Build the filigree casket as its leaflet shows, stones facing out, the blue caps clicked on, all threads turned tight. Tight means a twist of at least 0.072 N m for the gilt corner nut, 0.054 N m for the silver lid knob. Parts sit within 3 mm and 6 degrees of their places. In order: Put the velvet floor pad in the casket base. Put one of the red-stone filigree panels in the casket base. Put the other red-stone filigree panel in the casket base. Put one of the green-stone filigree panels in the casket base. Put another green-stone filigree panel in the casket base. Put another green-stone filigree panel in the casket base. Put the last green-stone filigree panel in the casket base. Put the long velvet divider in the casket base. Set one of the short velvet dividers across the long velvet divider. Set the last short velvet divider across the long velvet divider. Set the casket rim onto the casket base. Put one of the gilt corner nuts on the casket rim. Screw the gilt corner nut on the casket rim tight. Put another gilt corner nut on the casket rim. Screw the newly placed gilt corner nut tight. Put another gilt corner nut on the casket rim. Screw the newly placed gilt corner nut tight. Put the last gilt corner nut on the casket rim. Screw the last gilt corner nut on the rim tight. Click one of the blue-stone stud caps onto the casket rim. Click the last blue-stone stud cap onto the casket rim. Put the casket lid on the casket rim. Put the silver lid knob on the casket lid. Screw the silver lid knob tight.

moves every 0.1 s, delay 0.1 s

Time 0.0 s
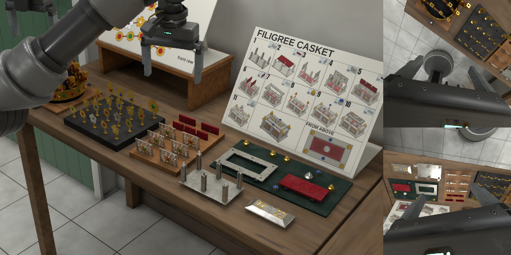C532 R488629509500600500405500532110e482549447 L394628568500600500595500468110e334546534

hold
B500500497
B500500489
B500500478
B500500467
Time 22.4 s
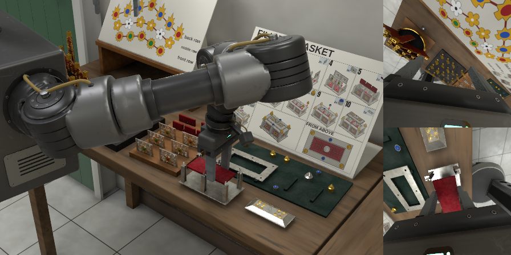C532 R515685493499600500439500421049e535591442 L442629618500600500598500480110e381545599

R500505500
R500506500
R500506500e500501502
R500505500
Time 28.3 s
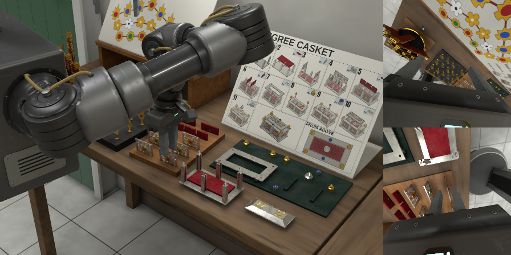C532 R484685516500600500442500419024e523590478 L442629618500600500598500480110e381545599

hold
R500501500
hold
R500500500500500500476
hold
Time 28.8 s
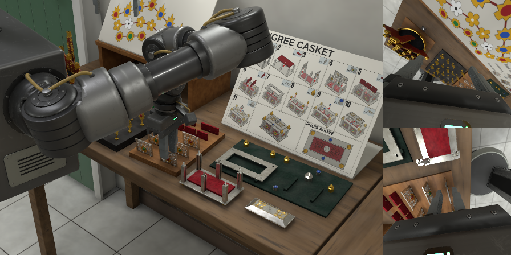C532 R484687516500600500442500418024e523591478 L442629618500600500598500480110e381545599

hold
hold
hold
hold
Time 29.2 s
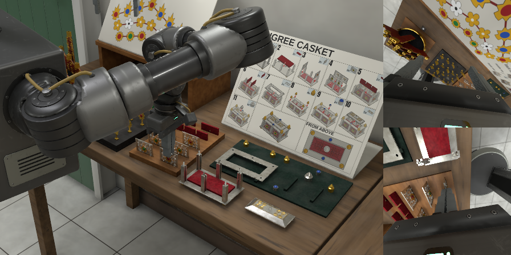C532 R484687517500600500442500418001e523591478 L442629618500600500598500480110e381545599

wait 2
R500494499
R501487499e498485496
R504475497500496500500e499478490
R507466494500492500500e500473483
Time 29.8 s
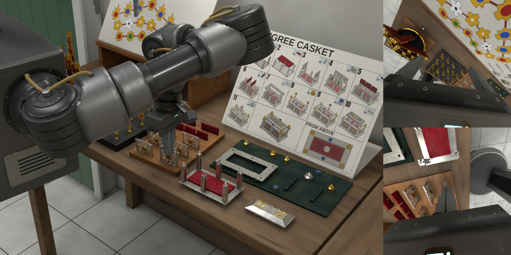C532 R484683516500600500443500418001e523586476 L443629618500600500598500480110e381545599

R512465490500486500500e502473476
R518470486500479500500e505477470
R525481481500472500500e509486465
R531491476499465500500e512494462
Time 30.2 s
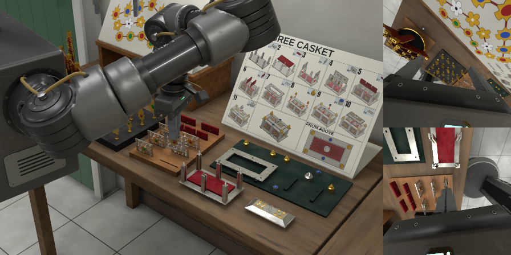C532 R491669512500600501465501406001e525576464 L442628618500600500598500480110e381545599

R538498471499458500500e513500457
R542499468500454500500e512502452
R541500468500453500500e510504453
R538500470500456500500e507504457
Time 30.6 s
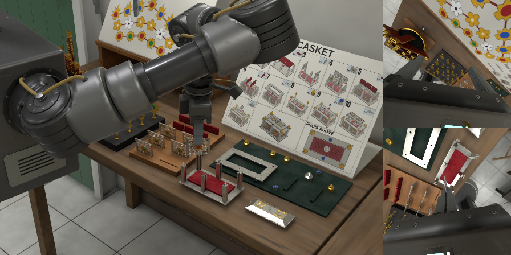C532 R507668499500600500526500404001e531577444 L442629618500600500598500480110e381545599

R533500475500462499500
R527500480500469499500
R520502485500477499500
R514504489500483500500
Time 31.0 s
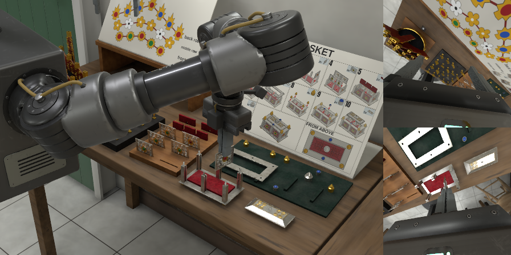C532 R520668489500600500571500429001e532579431 L442629618500600500598500480110e381545599

R508505494499490500500
R503505497
R501503499500499499500
hold
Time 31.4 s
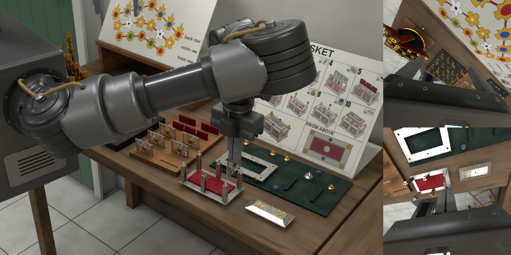C532 R523670487500600500579500439001e532581430 L442629618500600500598500480110e381545599

hold
hold
hold
hold
R499501501
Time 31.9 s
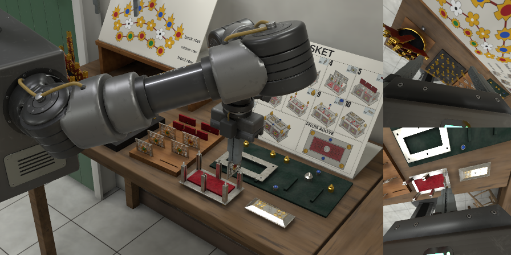C532 R523670486500600500579500439001e532580430 L442629618500600500598500480110e381545599

R498502501
R499504501500501500500
R500505500
R500505500
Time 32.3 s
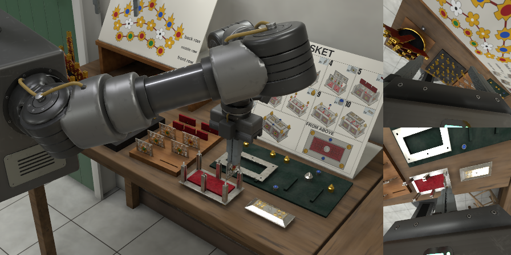C532 R523672487500600500579500438001e533581431 L442629618500600500598500480110e381545599

R500505500
R499505500
R499505500
R500505500
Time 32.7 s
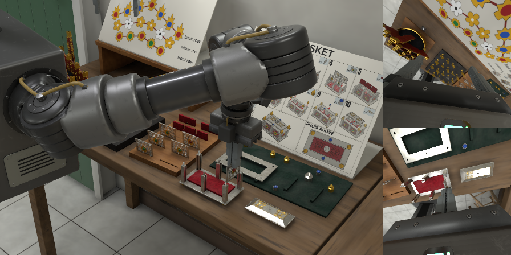C532 R523674487500600500579500438001e533583431 L442629618500600500598500480110e381545599

R500500500
hold
hold
hold
